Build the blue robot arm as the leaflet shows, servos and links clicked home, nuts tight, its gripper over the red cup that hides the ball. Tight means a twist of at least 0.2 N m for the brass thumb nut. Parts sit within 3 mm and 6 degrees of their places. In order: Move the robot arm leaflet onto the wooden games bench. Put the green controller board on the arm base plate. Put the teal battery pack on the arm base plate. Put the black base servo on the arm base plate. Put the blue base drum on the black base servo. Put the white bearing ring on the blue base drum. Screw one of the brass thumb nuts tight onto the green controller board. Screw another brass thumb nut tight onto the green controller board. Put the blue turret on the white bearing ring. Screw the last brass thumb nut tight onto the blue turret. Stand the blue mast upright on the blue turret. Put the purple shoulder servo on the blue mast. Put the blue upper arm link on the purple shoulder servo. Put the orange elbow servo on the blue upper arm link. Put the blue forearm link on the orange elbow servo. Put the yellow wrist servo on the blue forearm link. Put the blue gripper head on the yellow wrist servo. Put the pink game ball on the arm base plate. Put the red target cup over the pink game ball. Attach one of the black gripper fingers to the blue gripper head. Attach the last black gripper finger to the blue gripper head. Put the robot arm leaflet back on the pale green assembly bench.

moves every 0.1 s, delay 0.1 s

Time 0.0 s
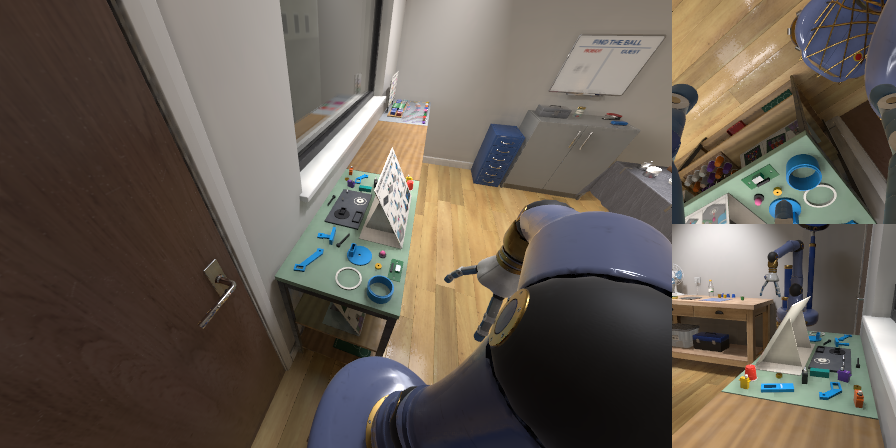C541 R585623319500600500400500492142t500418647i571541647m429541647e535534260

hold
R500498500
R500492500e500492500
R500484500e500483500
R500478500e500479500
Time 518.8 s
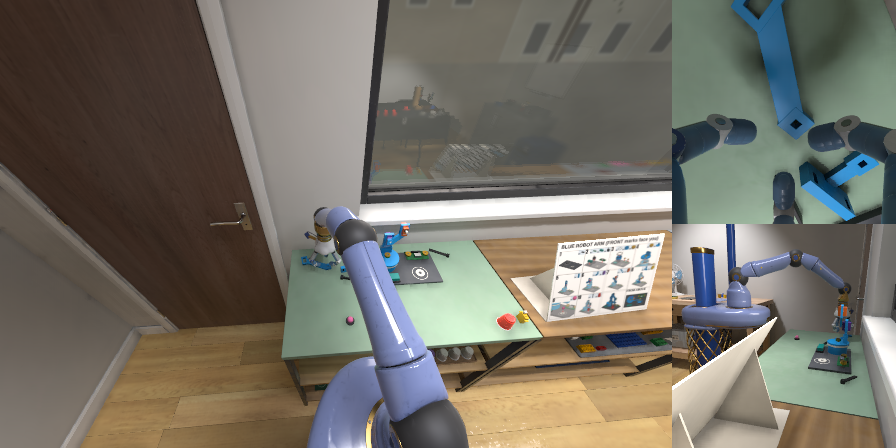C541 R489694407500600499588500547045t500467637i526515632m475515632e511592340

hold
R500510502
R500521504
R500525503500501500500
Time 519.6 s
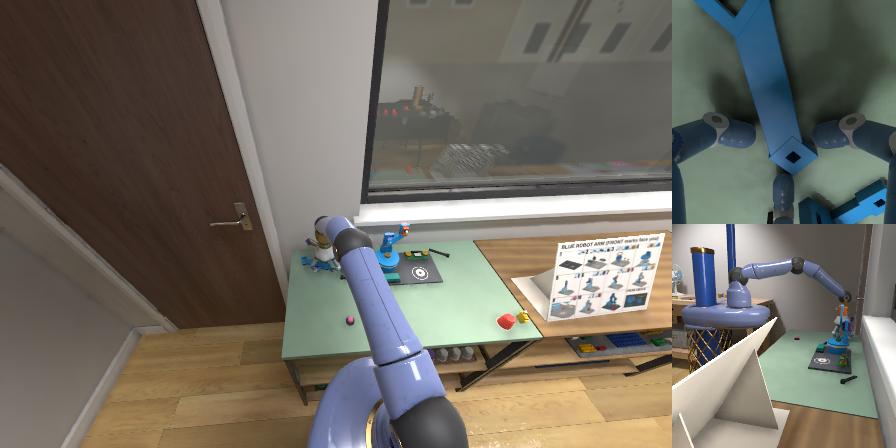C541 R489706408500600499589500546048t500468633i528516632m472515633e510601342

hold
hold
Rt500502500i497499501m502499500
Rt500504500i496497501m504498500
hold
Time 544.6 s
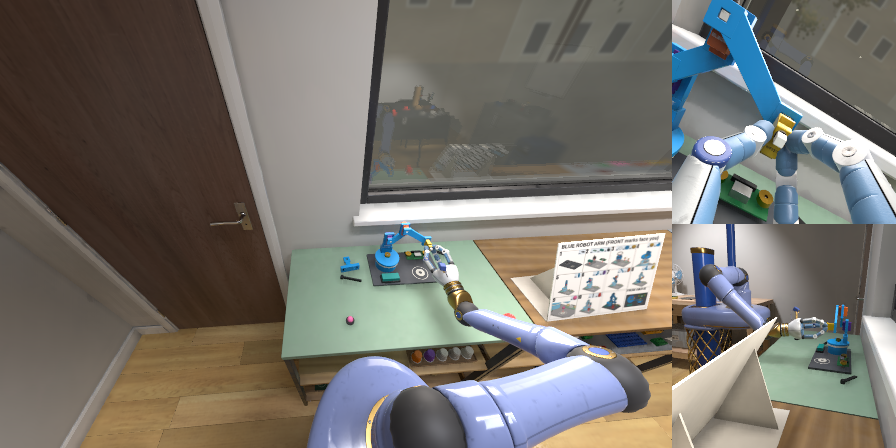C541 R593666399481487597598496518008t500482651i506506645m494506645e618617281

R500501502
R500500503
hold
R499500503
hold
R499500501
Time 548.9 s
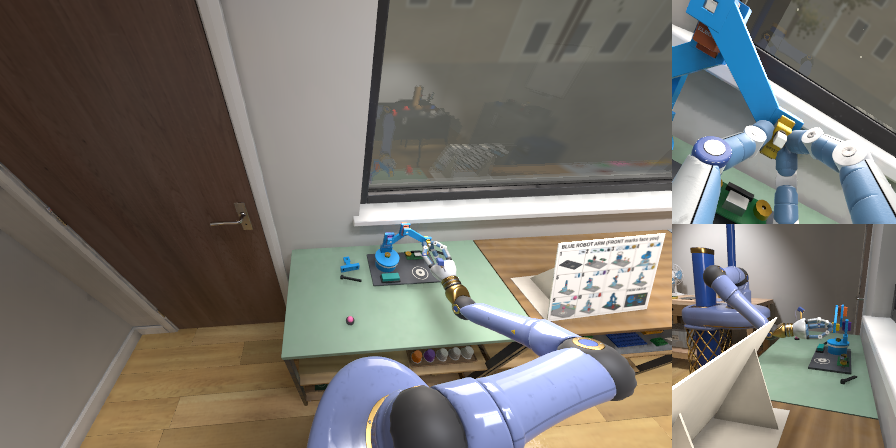C541 R593665404481487597598496518008t500482651i506506645m494506645e617618285

R500500502
R500500502
R500500502
hold
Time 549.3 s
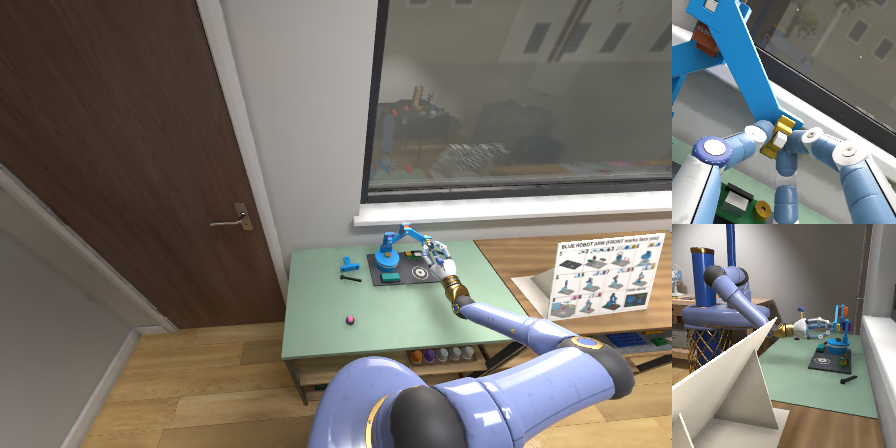C541 R593665405481487597598496518008t500482651i506506645m494506645e617618286

R499500502
R499500503
hold
R500500503500499500500
hold
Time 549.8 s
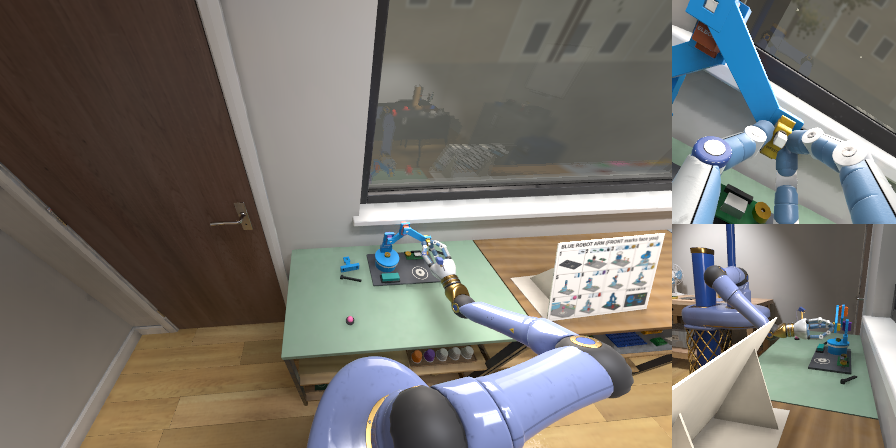C541 R593665405481487597598496518008t500482651i506506645m494506645e617618286

hold
R499500502500500500500
R500500502500499500500
R500500500500500500500t500517493i495491495m505491495
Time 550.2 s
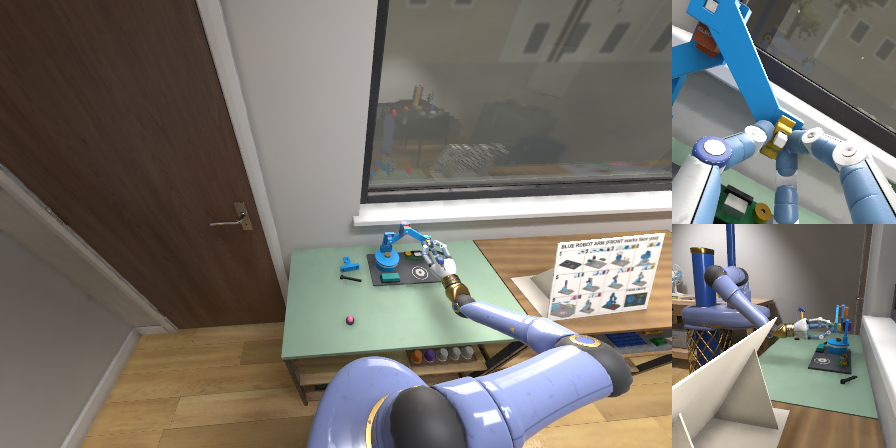C541 R593665405480486597598496520008t500482651i506506645m494506645e617618286

hold
hold
hold
hold
Rt500494499i505503500m495503500
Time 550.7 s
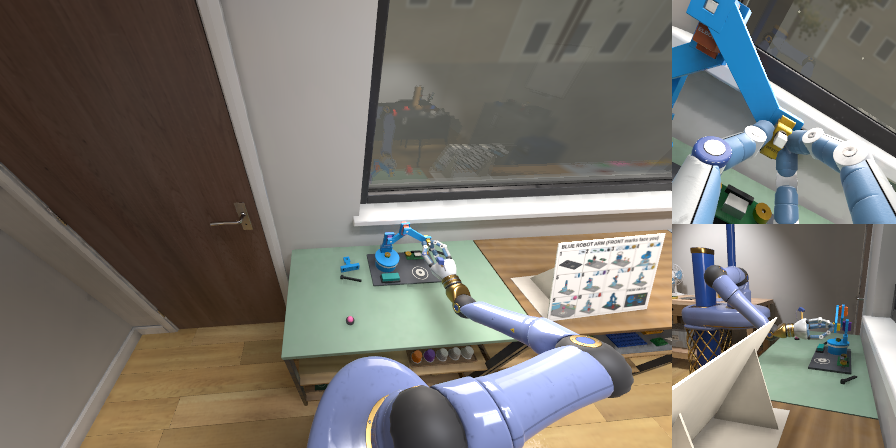C541 R593665405480486597598497520008t500482651i506507645m494506645e617618286

hold
Rt500494499i505503500m495503500
Rt500494498i505503499m495503499
Rt500494498i505503499m495503499
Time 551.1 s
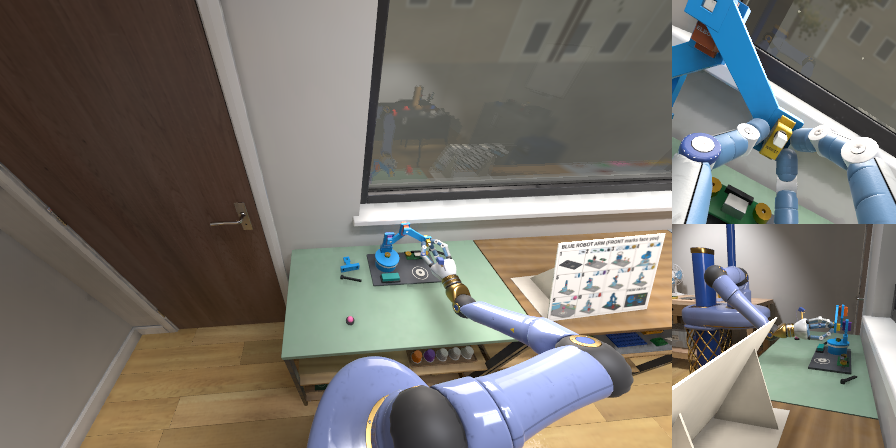C541 R593665405480486597598496520018t500477649i511509645m490509644e617618286

Rt500491500i506503500m495503499
Rt500495502m494503500
Rm493504501
Rm491505503
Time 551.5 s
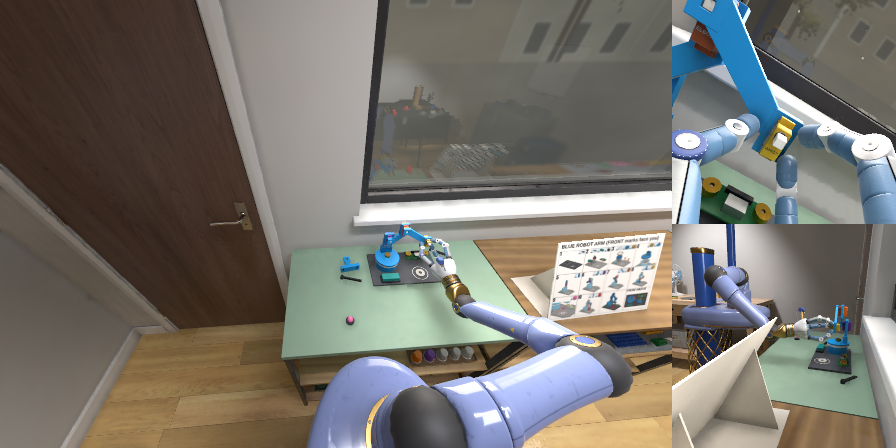C541 R593665405480486597598496520032t500468649i516512644m485512643e617618286

Rt500501500m491505503
R500500501t500502500i500500501m496502503
Rt500504499m503498501
Rt500505499m505497500
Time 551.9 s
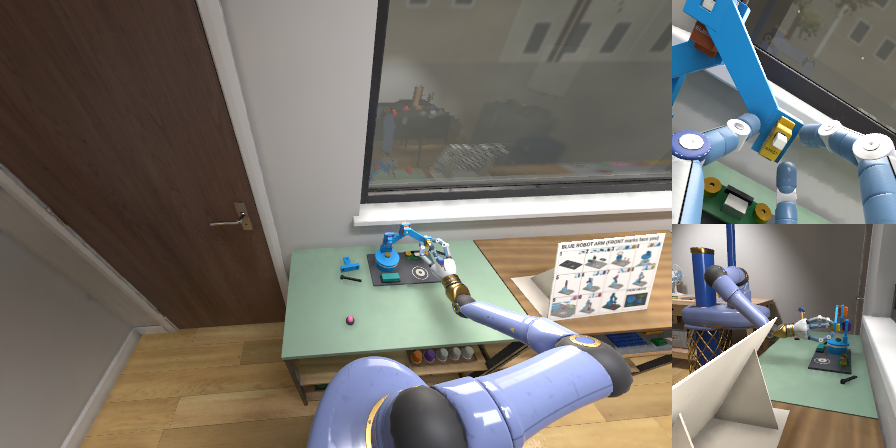C541 R593665405480486597598496520038t500469650i517513645m477516646e617618286

R500500498t500505499m505497499
R501499490
R500498482t500500499
R494494484t500500499i501499500m501498500
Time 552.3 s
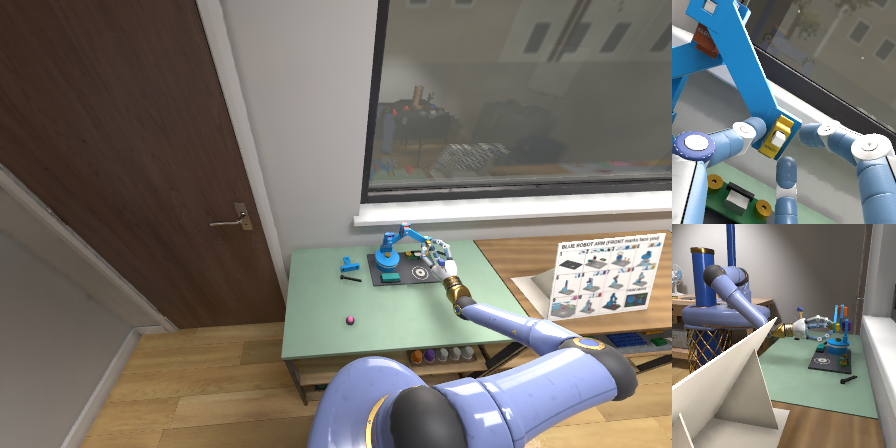C541 R594665402480486597598497519030t500474649i517513645m482513646e617617285

R489491491t500501499i501498501m500498501
R487491497t500502499
R489492499t500502499
R494495500t500502499m500499500
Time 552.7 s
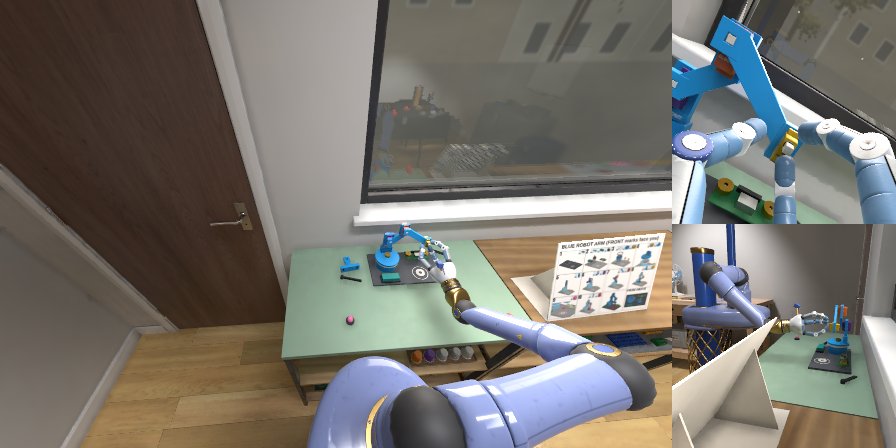C541 R589662399480487597598497519029t500475647i518511646m482511647e618614281

hold
Rm501498500
Rm502498500
Rm502498499
R500499502m503498499
R500499503m502499499
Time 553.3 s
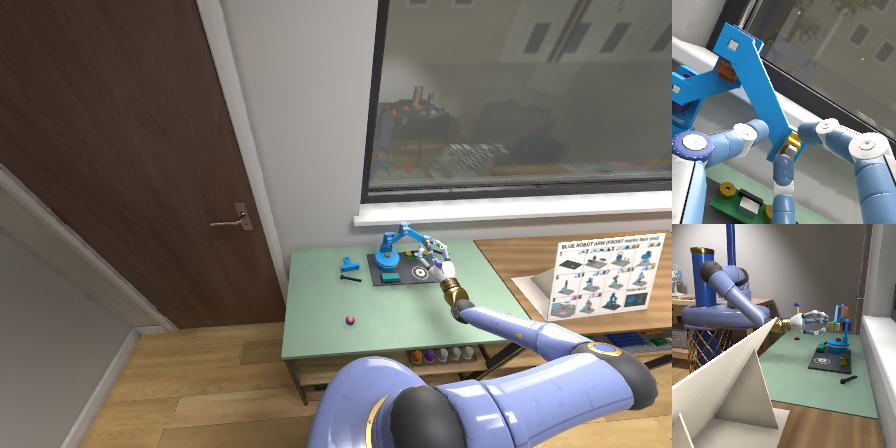C541 R588661399480486597598497519027t500477647i518511646m482510647e618614281

R499500504m502500499
R499500504m501501499
R499499503499500500500m499502500
R500498502498500500500m498503501
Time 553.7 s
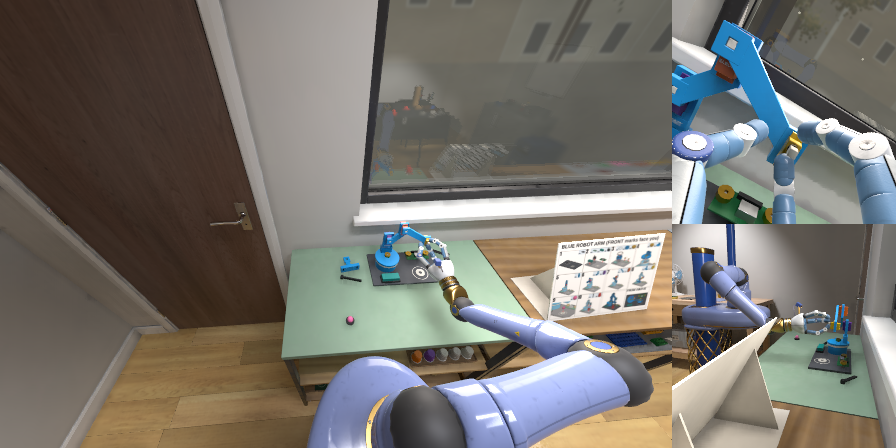C541 R588661400480487597598497520027t500477647i518511646m483510646e618614282

R500497503497500500500m497503502
R499497503497500500500m497503502
R499498503m498502502
R500500500m498501502
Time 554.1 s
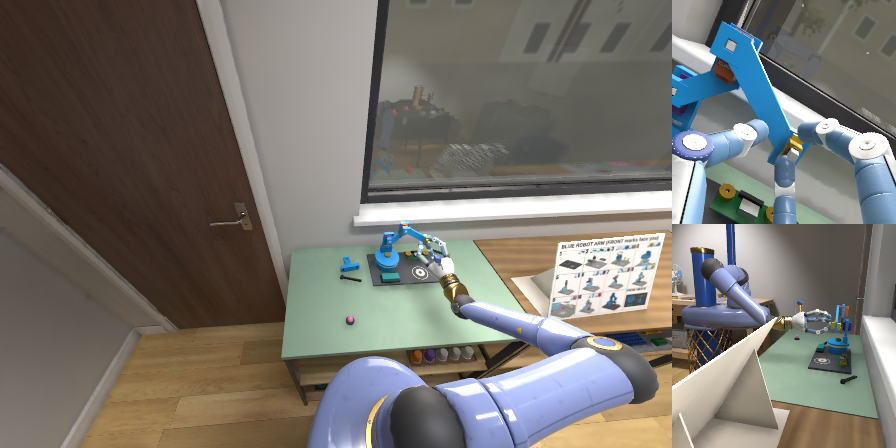C541 R588660401480490598598497520028t500477647i518511646m481512647e617611283

Rm499500502
Rm500499501
Rm502498500
Rm503497499
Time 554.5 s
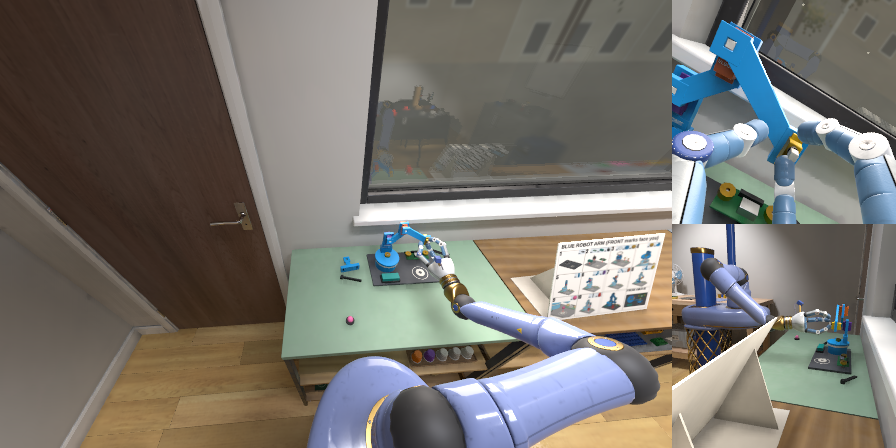C541 R588660401480491598598497520029t500477647i518511646m481512648e617611283

R500499501m503496497
hold
hold
Rm502500498
R500499498m502501499
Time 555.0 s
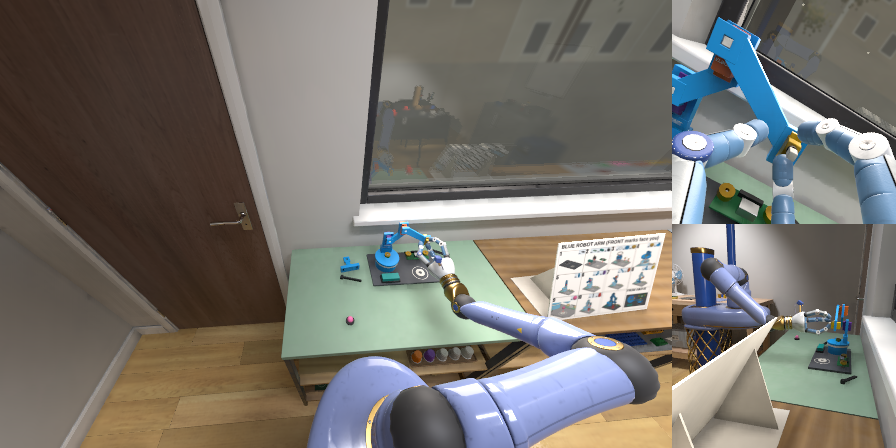C541 R588660401480491598598497520027t500477647i518511646m482509646e617611283

R501499488m502502501
R502499477m502503502
R502498474m503502502
R502499478m501500501
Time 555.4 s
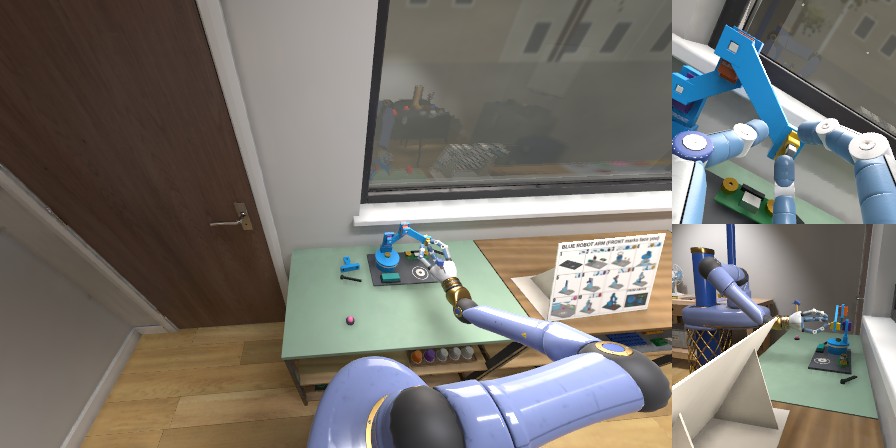C541 R589660396480491598598497519028t500477647i518511646m483512647e618609279

R501500488m499499500
Rm498498499
hold
hold
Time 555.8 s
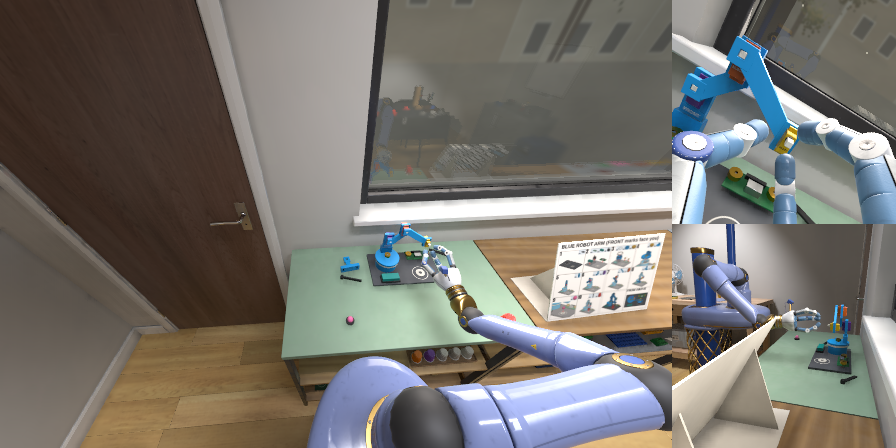C541 R589660390480490598598497520027t500477647i518511646m482511647e619607274

Ri501500500m499500500
Rt500490503i509505503m491505503
Rt500471506i526515506m474515506
Rt500453503i541523503m462522503
Rt500456497i541523497m461523497
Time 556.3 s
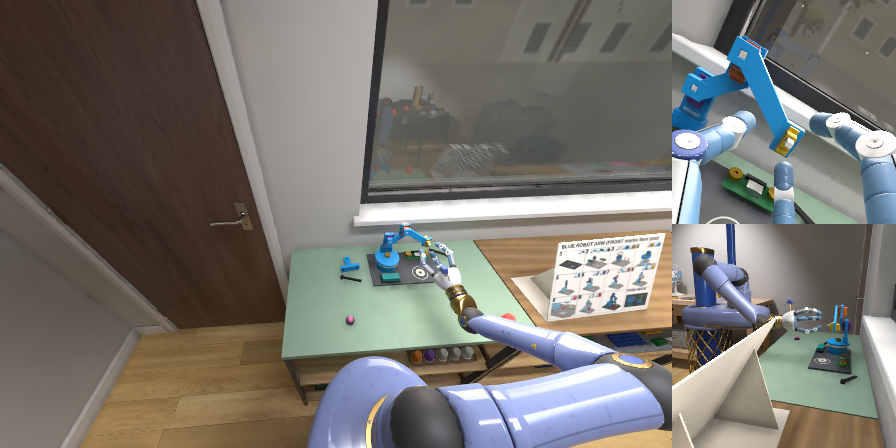C541 R589660390480490598598497520066t500457652i535520652m466520652e619607275

Rt500472494i529517494m470517494
Rt500485495m483510495
hold
Ri502501499
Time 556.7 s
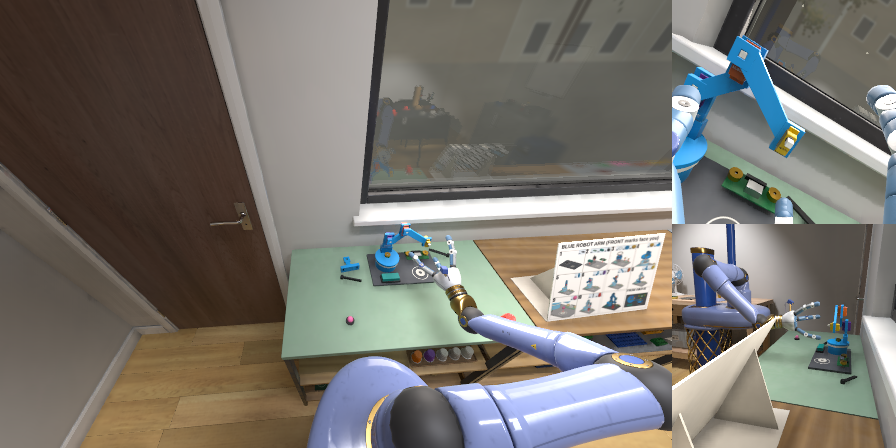C541 R589660390480490598598497520142t500418647i570540647m431540647e619607275

hold
R498501498499499499500t500508500i497498500m503498500
R491503490496497497500t500514500i492495500m508496500
R482506483491493495500t500513500i490494500m510494500
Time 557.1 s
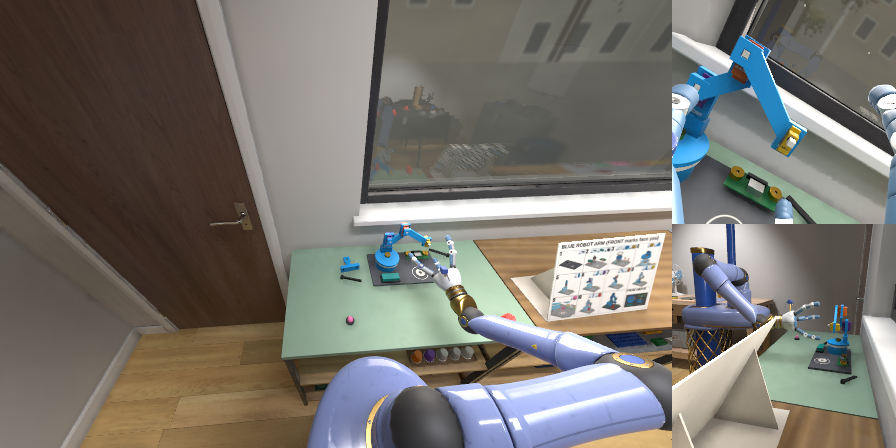C541 R588660389479492597598496521141t500422647i568540647m432539647e618607274

R469510486486489492500t500509500i490494500m510495500e493468503
R458513495481485490500t500506500i490495500m509494500e488462515
R452515505477482490500t500504500i490494500m509494500
R449516512474481491500t500504500i490494500m509494500
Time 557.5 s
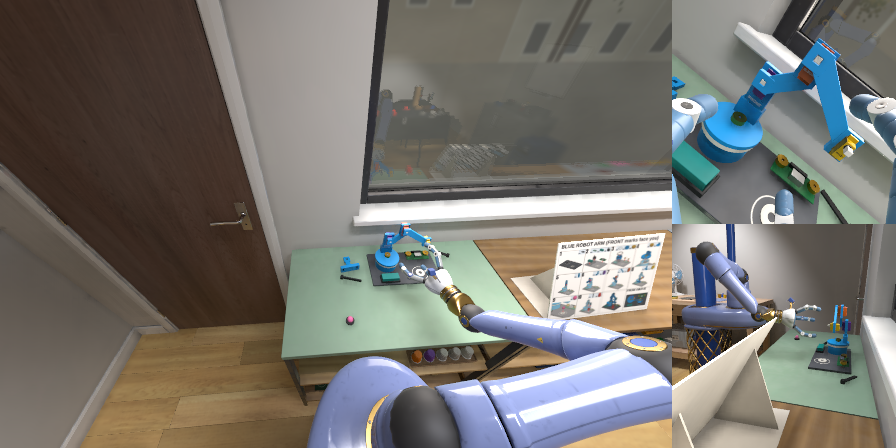C541 R573666385463517591592492539113t500435647i555532647m444532647e616595276

R448515517471483491500t500506500i490494500m510495500
R448515519470485490500t500508500i490494500m510495500
R449516519471489488500t500509500i490494499m510495500
R451515519472493487500t500508500i490494495m510494496e418460564
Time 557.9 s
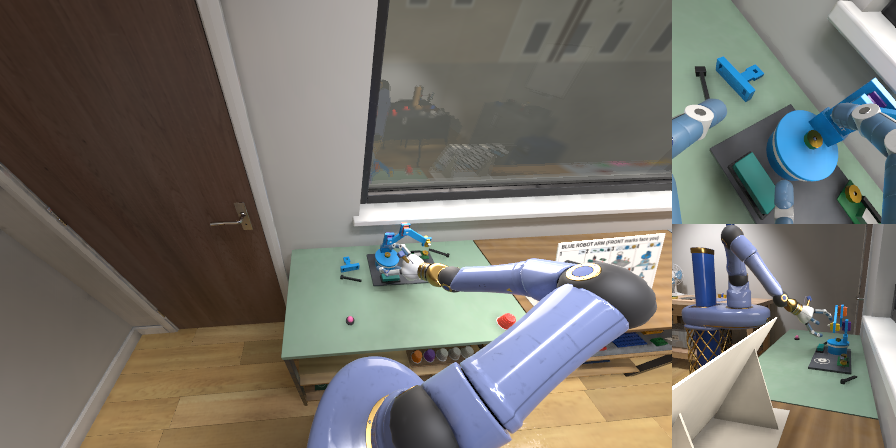C541 R550674391449557564579501562089t500442647i543525647m456526647e601578298

R454513518475497485500t500508500i490494491m510494492e405467557
R457512518477499483500t500508500i490494487m510494488e398478548
R460511518479499482500t500510496i496498494m504498494e398493539
R459512522479498480500t500512492i497499495m504498494e397509534
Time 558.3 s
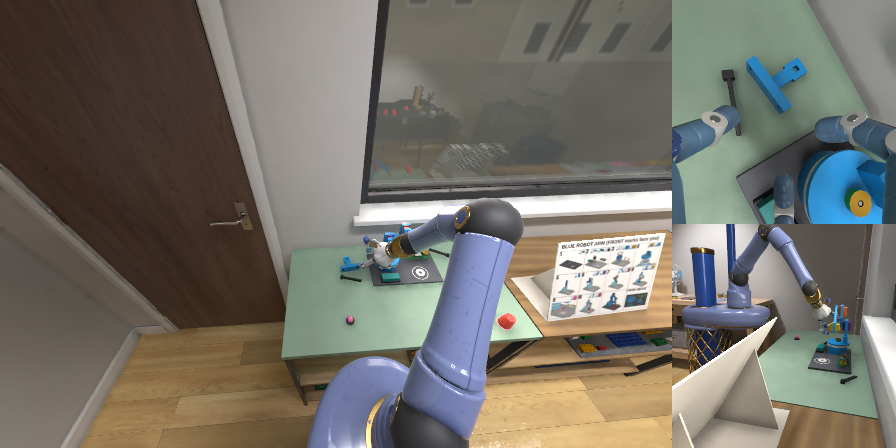C541 R532680399462585537576506565061t500453647i529517636m469518637e564565322

R460513527479498479500t500512489e403528530
R466512530482498479500t500509493i497499498m502498498
R473511530485497481500t500506500i494496497m506496497
R481514525488497486500t500497502i500500499m500500499
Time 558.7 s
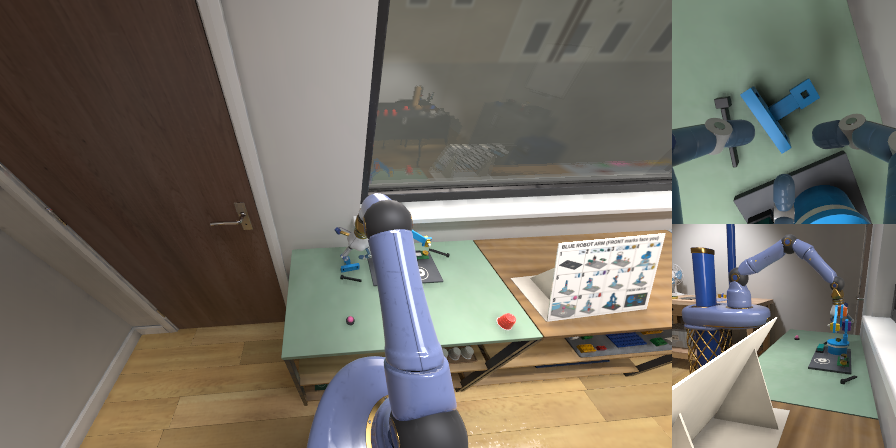C541 R517685411488599510574502567048t500467636i527516633m472516633e525575335

R488517517492498490500t500499497i502501500
R494518508496499495500t500501494
R498515502
R501509499
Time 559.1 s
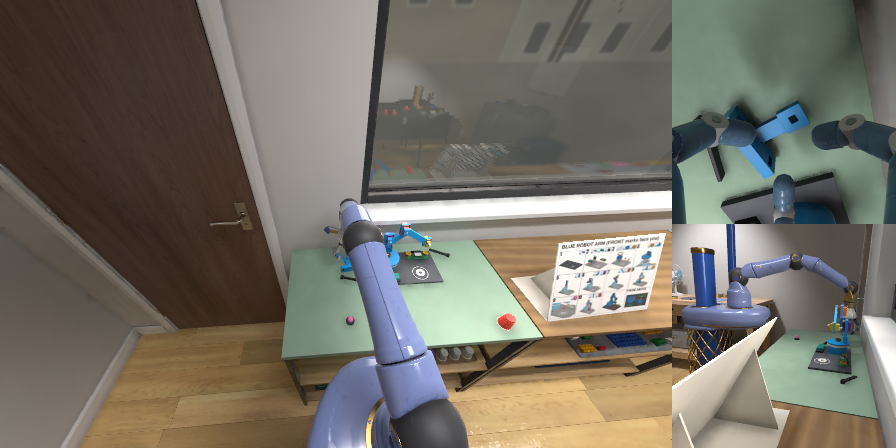C541 R512691417500600500573500569048t500468633i527516632m472516632e516595342

hold
hold
R501511502
R502522505
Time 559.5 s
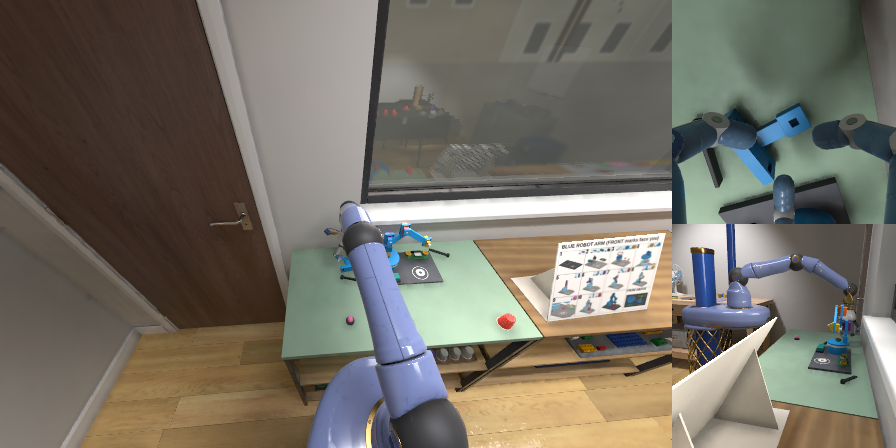C541 R512693417500600500573500569048t500468632i528516632m472516632e516597343

R502526505
R501524502
R501519501
R500513500
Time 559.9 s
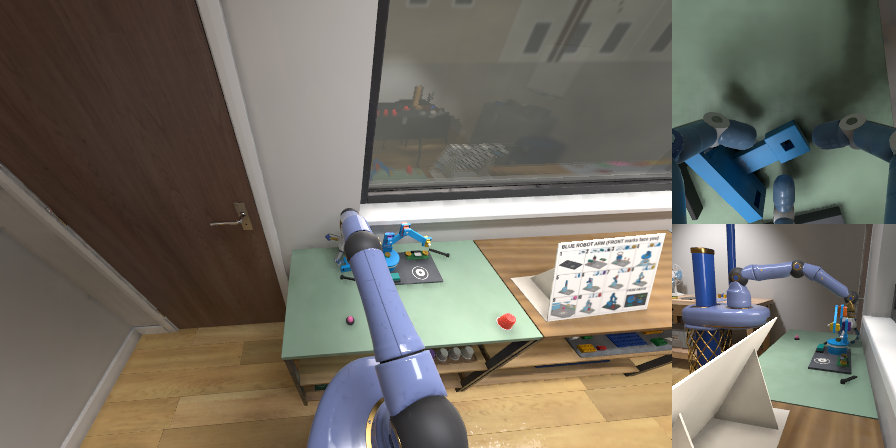C541 R513705418500600500573500569048t500468632i528516632m472516632e517607345

R500506500
hold
hold
R500502500i500500501m500500501
R500503500
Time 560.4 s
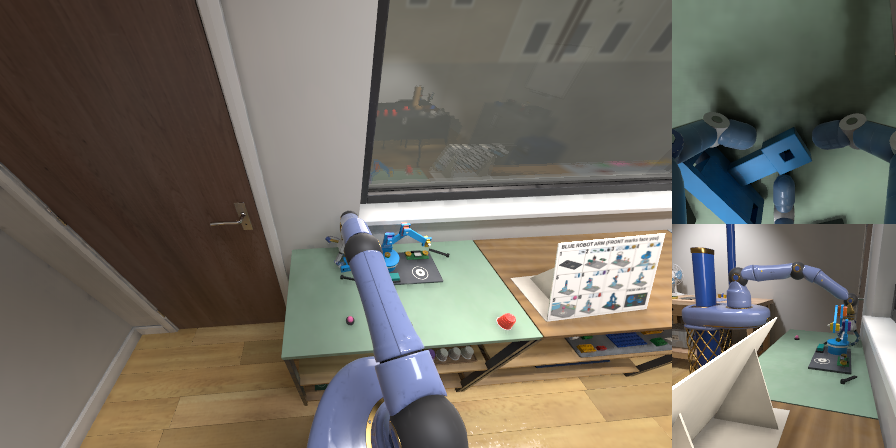C541 R512706419500600500573500569048t500468632i528516632m472516632e517608345

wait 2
Rt500504501i496498501m505498501
hold
Rt500503500
Rt500505500i496498501m504498501
Rt500505500i496498500m504498500
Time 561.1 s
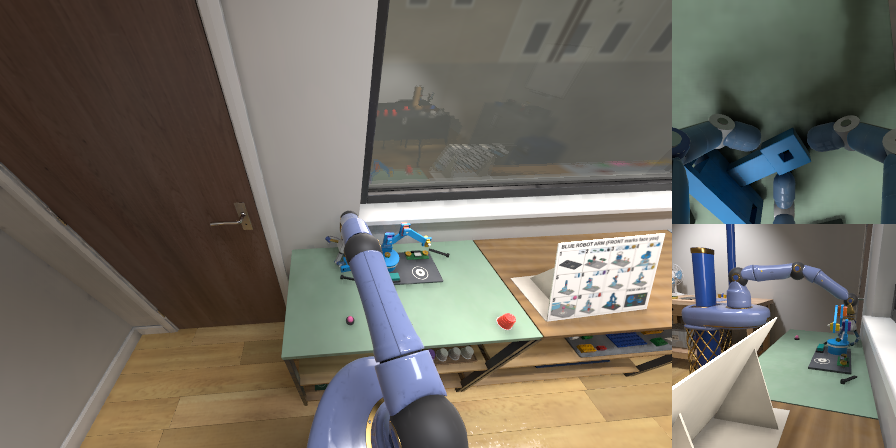C541 R512706419500600501573500569039t500472633i524514632m476514632e517608345

Ri496498500m504498500
Rt500503500i496498500m503498500
Rt500497500i497498501m499500501
Rt500500499i498499499m502498499
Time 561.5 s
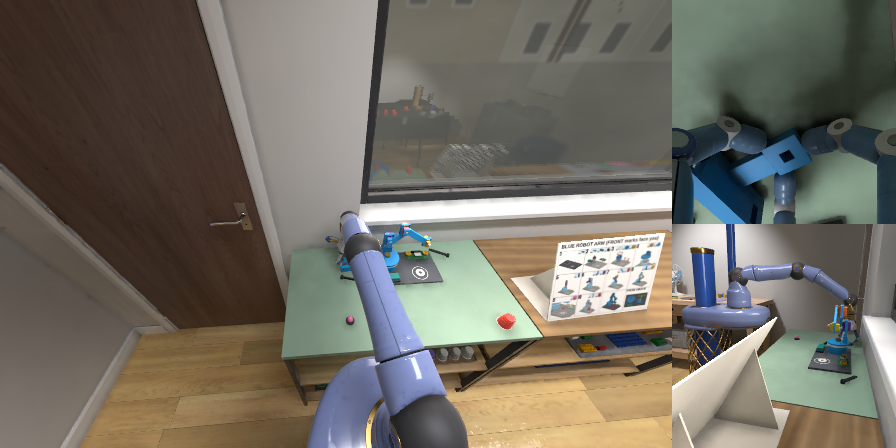C541 R512706419500600500573500569031t500476632i520512632m480512632e517608345

Rt500504497i494496496m507495496
Rt500509495i490494493m512493493
Rt500509495i489494493m512493493
Rt500509496i490494494
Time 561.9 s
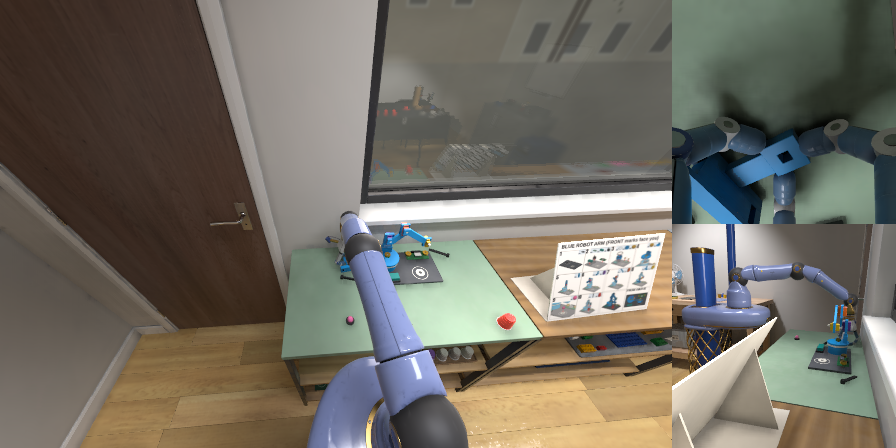C541 R512706419500600500573500569029t500476631i518510631m480512631e517608345

hold
Rm512492493
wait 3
R500489499
R501476496500500503500
R506470482500500512500
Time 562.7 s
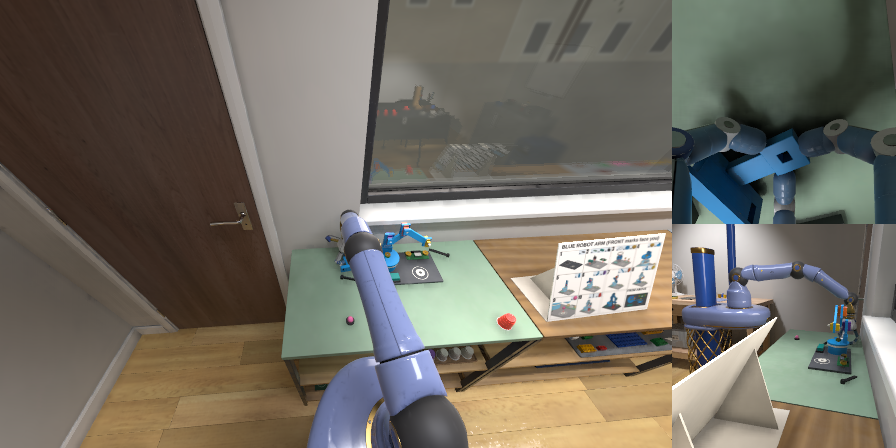C541 R513702418498600500573501569029t500476632i518510631m480512632e518603344

R512471466500500521500
R517474455502500529500
R523477452504500534500
R536477460508498535500
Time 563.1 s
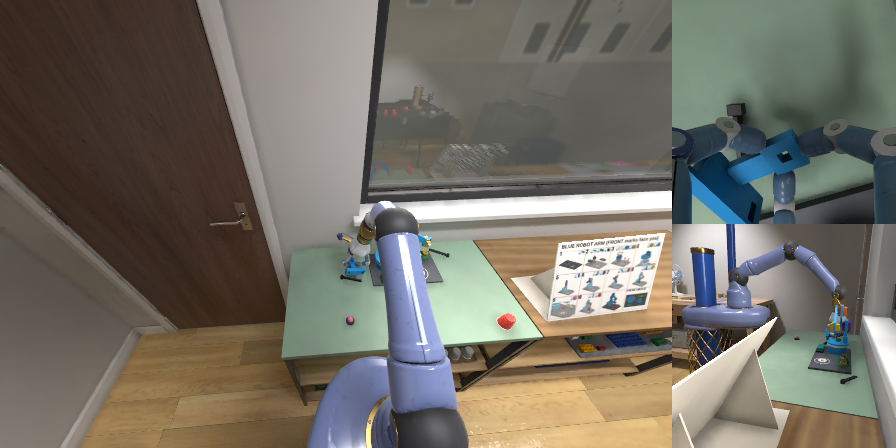C541 R517692403466594503569523569029t500476632i518510631m480512632e532584340

R547477472512497532500i490495495m511491492
R553477483517496526500
R556478491523497519500
R557479495528500509500
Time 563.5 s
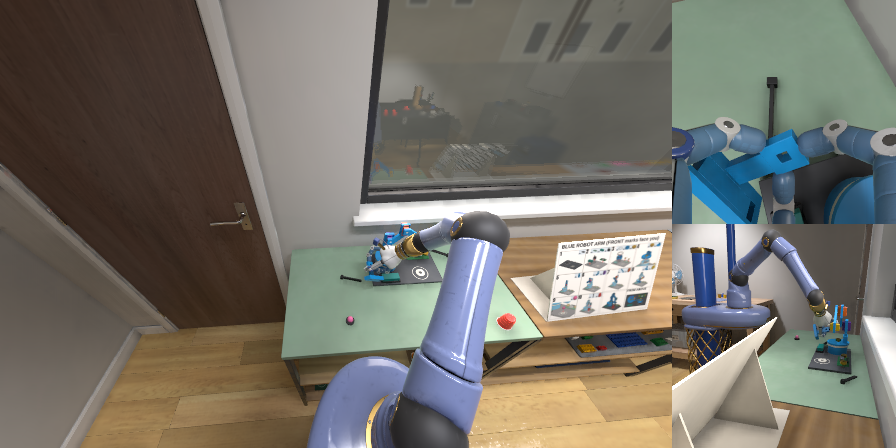C541 R537682392432571518553532578029t500476632i518510631m480511632e569577329

R555480497531504500500
R550482497532510494500
R546484497531514492500e543499446
R542485497529517491500
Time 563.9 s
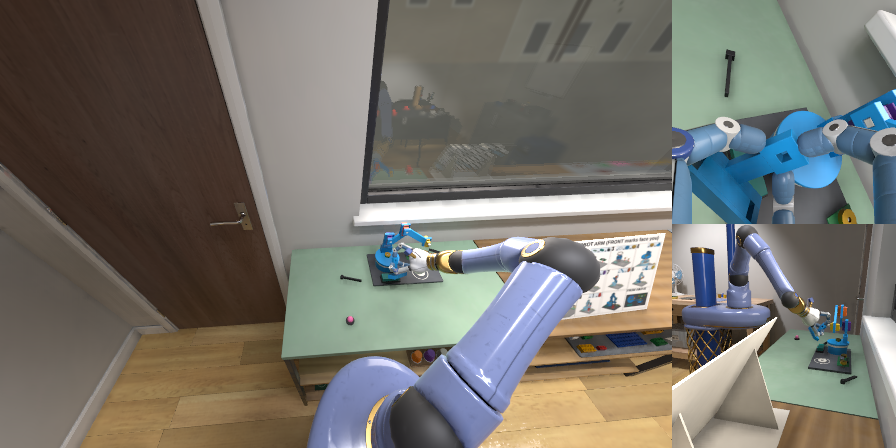C541 R562673392439554558562488577029t500476632i517510631m480511632e596576305

R539487497528520491500i492495495
R537487497526522493500e547547433
R535486498525521495500
R532489500522520496500
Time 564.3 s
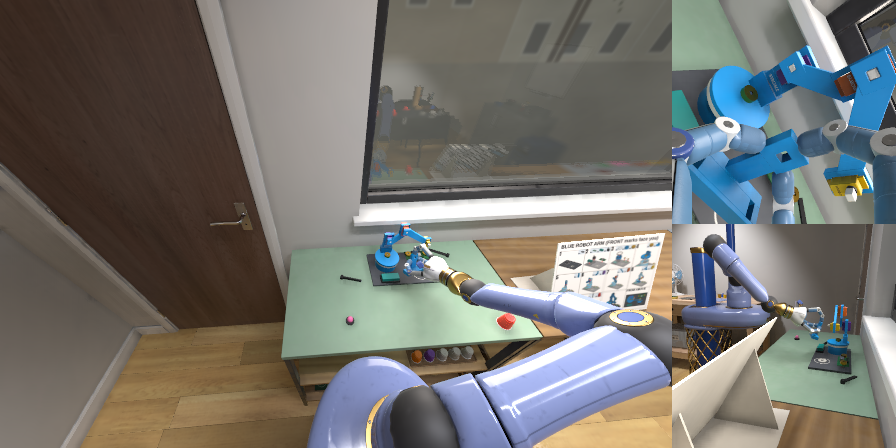C541 R576668392463534586576458549029t500476632i518510631m480511632e611588284

R530492502520519498500
R527493504517516500500e507527497
R522494507513513501500e506526499
R512497511507507501500
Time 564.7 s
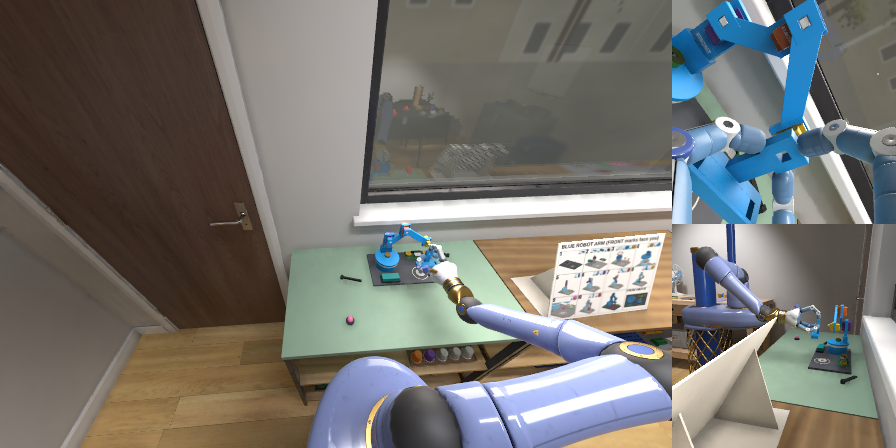C541 R590662394488507599584447514029t500476632i518510631m480511632e617602276

R504500514503503500500t500510494i492495496m512491491
R500501510
hold
hold
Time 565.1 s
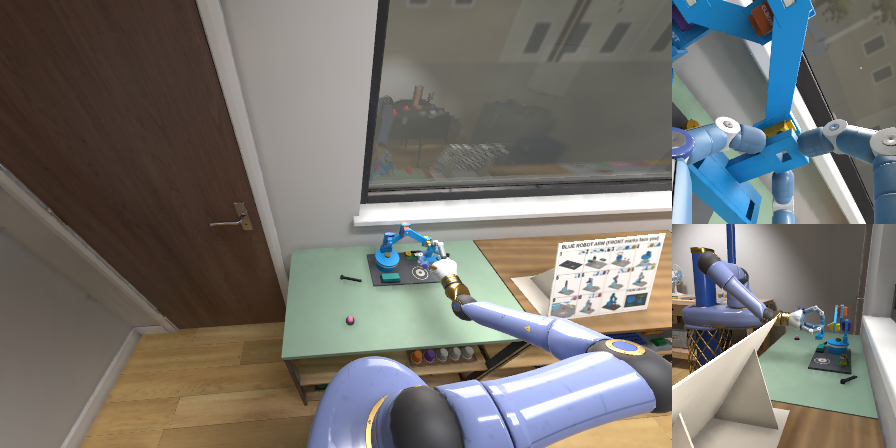C541 R591663398491505599584446510029t500476632i518510631m480511632e617605279

hold
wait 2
R499500500
hold
hold
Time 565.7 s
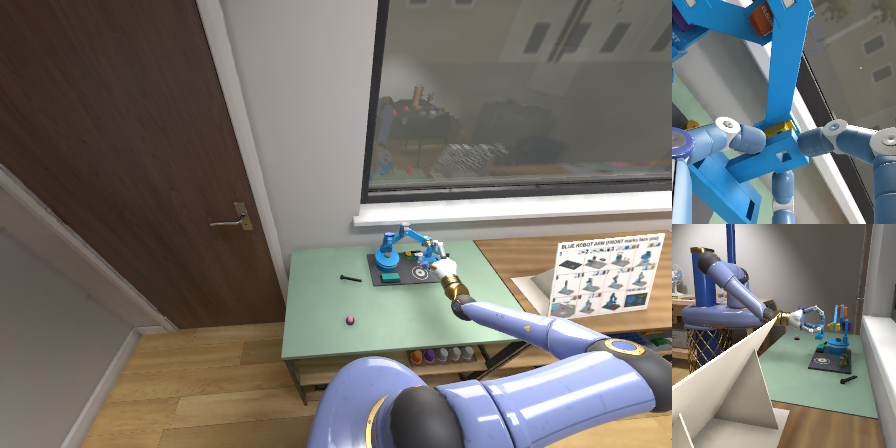C541 R591663398491505599584447510029t500476632i518510631m480511632e617605279

hold
R501501503499500501500
R502503507
R501503507499501502500i493495497
R501503505
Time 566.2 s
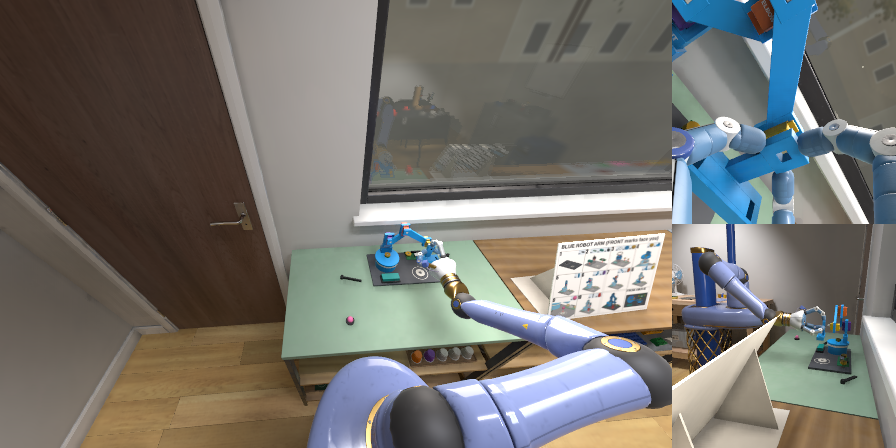C541 R591664400491505599585448511029t500476632i518510631m480511632e617605280

hold
R500500501499500500500
hold
R500500500
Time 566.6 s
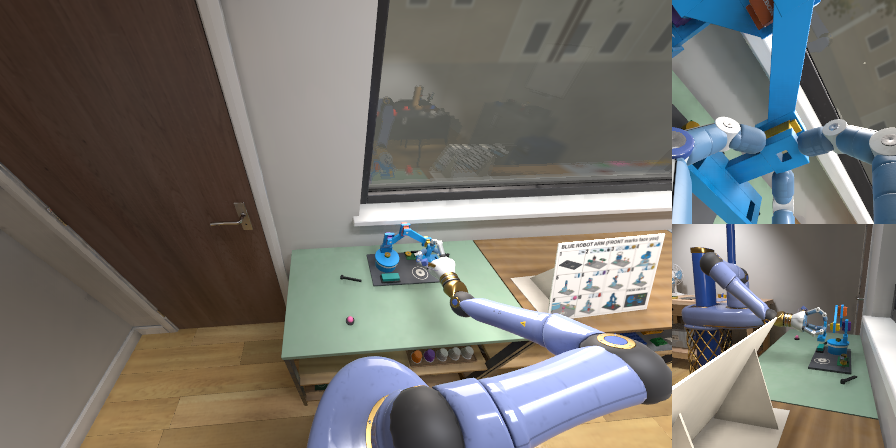C541 R592664401492506599585449511029t500476632i518510631m480511632e617606282

hold
R500500501
R500499502501500500500
R500499502
R500499502
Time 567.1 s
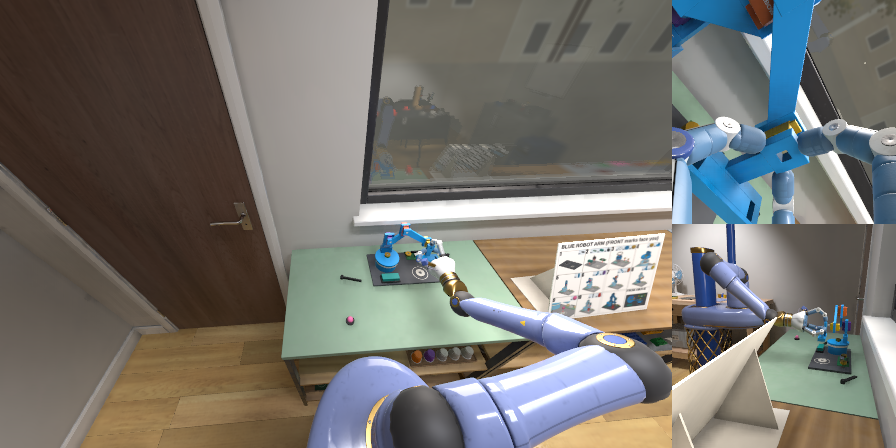C541 R592664401492506599585449510029t500476632i518510631m480511632e617606282

R499500502
R499500502
R500500502
R500500503i494496497m513490490
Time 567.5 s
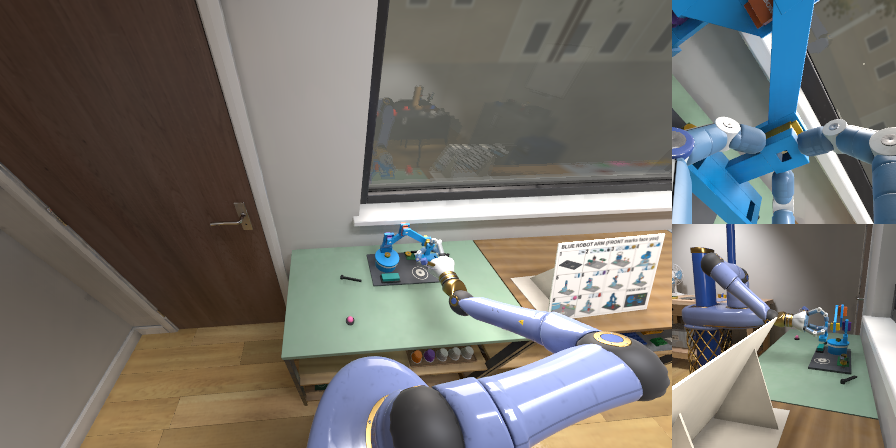C541 R592664402492506599585449510029t500476632i518510631m480511632e617606283

R500500503
R500500502
R500500500
hold
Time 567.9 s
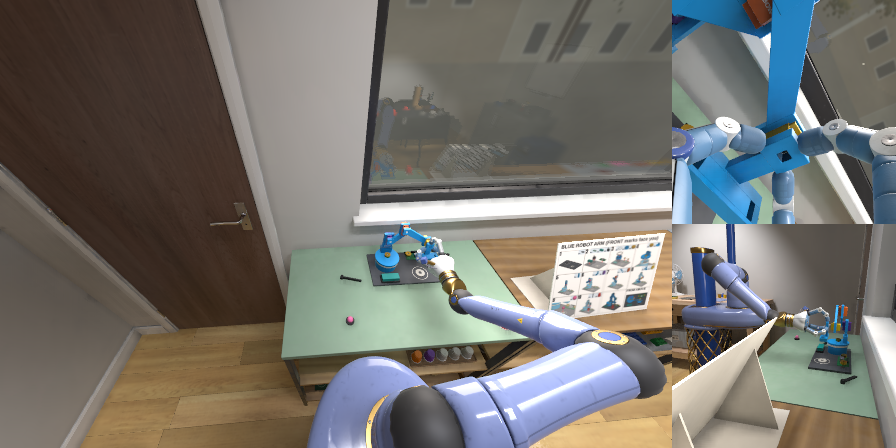C541 R592664403492506599585449510029t500476632i518510631m480511632e617606284

hold
R499500500
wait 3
R500500502499499500500
R500499503499498500500
R499499503
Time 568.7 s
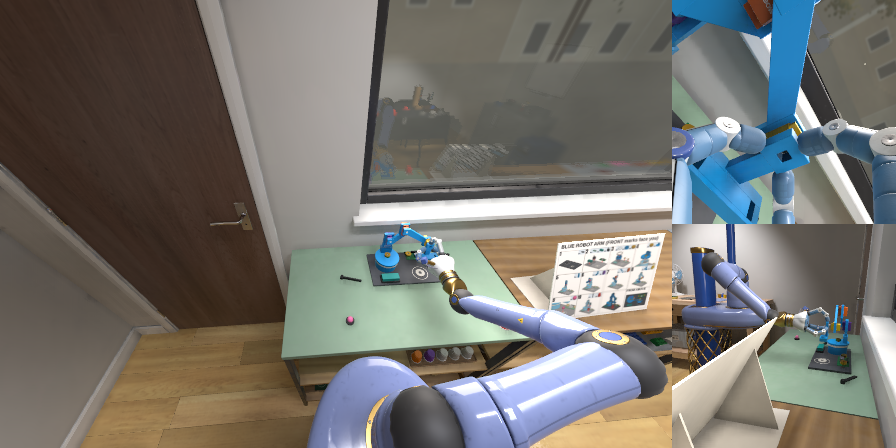C541 R592664403491506599585449511029t500476632i518510631m480511632e617606284

R499500503
R499500504499500500500
R499500504
R499500504499499500500t500510494i495496499
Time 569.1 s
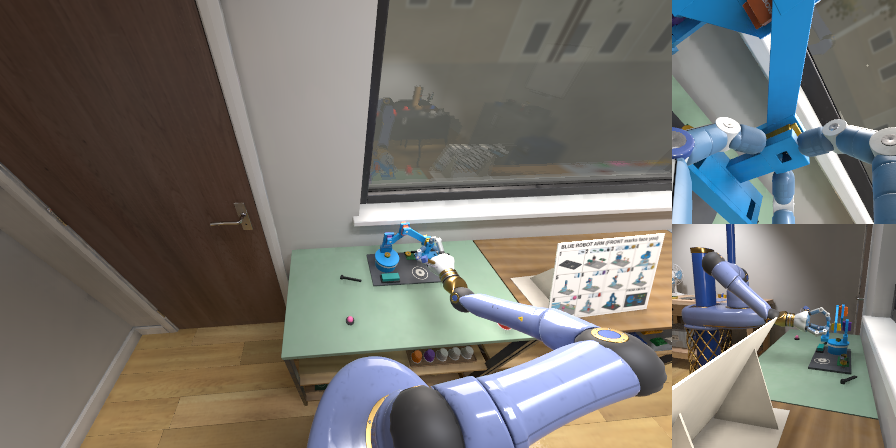C541 R592664404490507599585449512029t500476632i518510631m480511632e616605284

R499500504
R499500505
R500500501
R499500500
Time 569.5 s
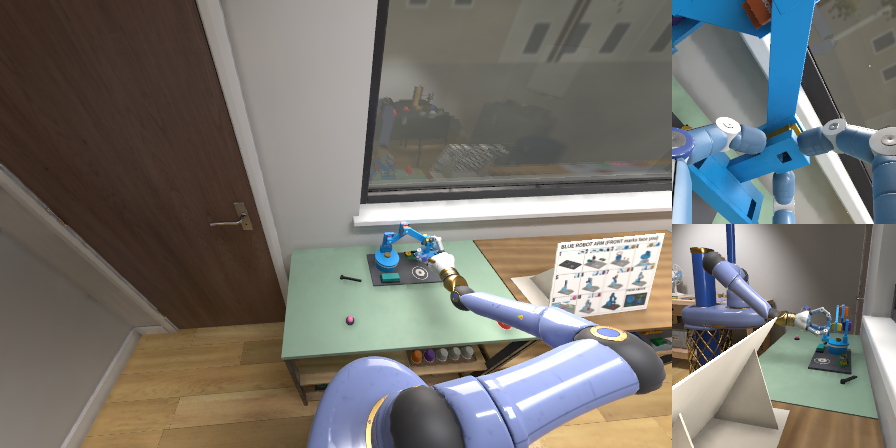C541 R592664405489508599585449513029t500476632i518509631m480511632e616605285

R499500501
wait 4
R499500502499500500500
R498500502498500499500
R498500502498501501500
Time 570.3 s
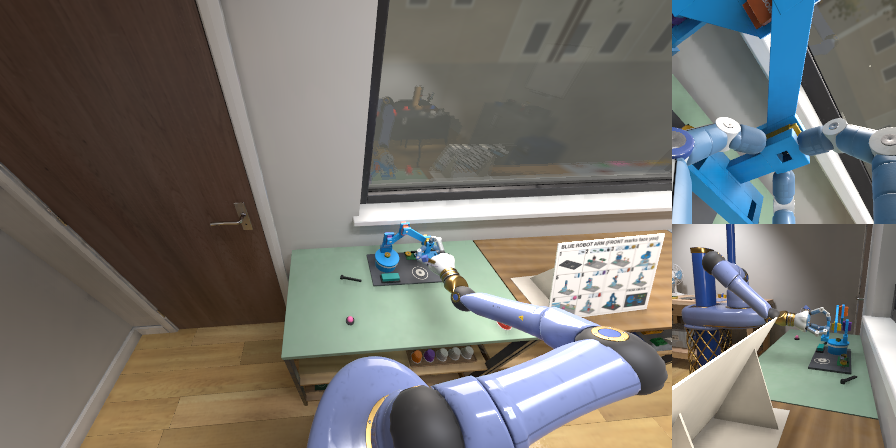C541 R592664405489508599585449514029t500476632i518509632m480511632e616604285

R499500503499501503500
hold
R499501503500500499500
R498501504i495497498m513488489
